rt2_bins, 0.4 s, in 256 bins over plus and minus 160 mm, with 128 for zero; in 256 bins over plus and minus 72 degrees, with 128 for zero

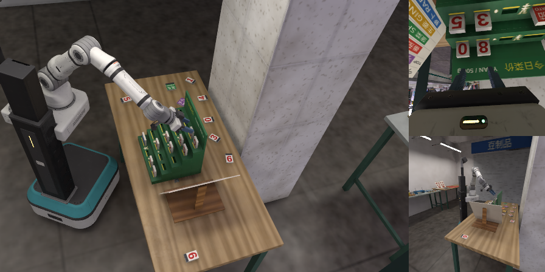R 9 -732 299, 46 -59 -66, 79 61 0, 52. Base. Camera -1071 -1005 1572, 63 11 -77, 30 -95 11

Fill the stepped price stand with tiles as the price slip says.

0 208 140 168 134 133 129 135 128 128 128
